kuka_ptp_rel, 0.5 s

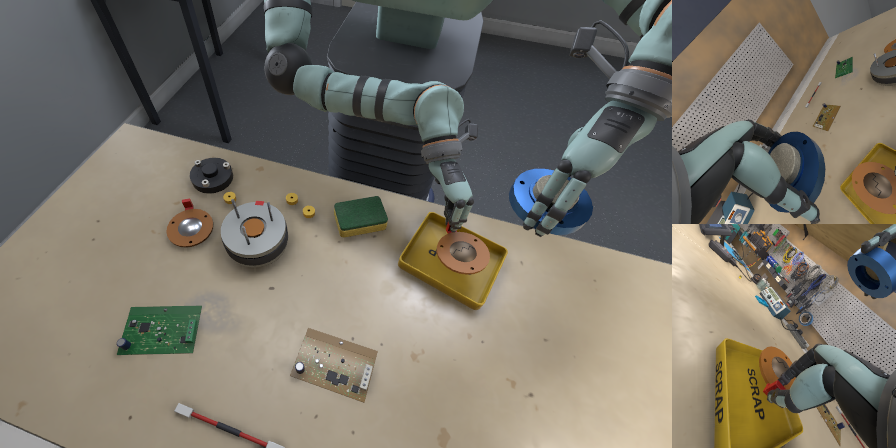R joints 52 0 -68 87 19 -80 84, 430 188 820, 25 14 -96, 83 49 28, 0, tips 14 31 105, 14 47 105, 5 38 52. L joints 45 61 -16 114 94 -101 55, 514 261 1022, 1 -1 -100, -94 35 -2, 81, tips 12 9 104, 17 -89 104, 3 -87 106. Torso joints 242. Base. Camera 851 103 1353, -54 -17 -82, -32 95 2

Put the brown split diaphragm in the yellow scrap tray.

R: PTP_REL {A1 1.31, A2 -2.02, A3 -1.24, A4 -7.67, A5 5.16, A6 1.56, A7 -2.07}
R: GRIP(0.1)
L: PTP_REL {A1 0.09, A2 0.00, A3 -0.05, A4 0.02, A5 0.03, A6 -0.06, A7 0.09}
L: GRIP(69.1)
